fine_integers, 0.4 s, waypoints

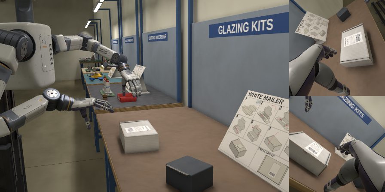R 355 -83 172, 53 17 -83, 79 25 56, 96, tips 15 -12 123, 21 106 124, 4 106 125, -13 107 122, -27 102 103. L 478 240 214, 4 -6 -100, -55 83 -8, 96, tips 15 11 123, 21 -105 124, 4 -106 126, -13 -107 122, -27 -103 103. Base. Camera 522 -1240 480, 2 98 -18, 100 -3 -3
35505,-8298,17158,16049,21875,6648,9600,1482,-1242,12288,2120,10594,12414,426,10643,12547,-1268,10718,12192,-2733,10206,10345,47762,24014,21373,-8915,29888,-1141,9600,1529,1128,12306,2131,-10528,12415,377,-10572,12557,-1263,-10721,12202,-2734,-10318,10285,0,0,0

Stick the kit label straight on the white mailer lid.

35560,-8330,17131,16058,21872,6641,9600,1494,-1260,12321,2111,10562,12421,449,10668,12541,-1260,10635,12194,-2819,10462,10186,47827,24109,21422,-8905,29922,-1127,9600,1545,1228,12286,2123,-10561,12415,384,-10538,12551,-1254,-10736,12206,-2761,-10426,10226,-7,11,4
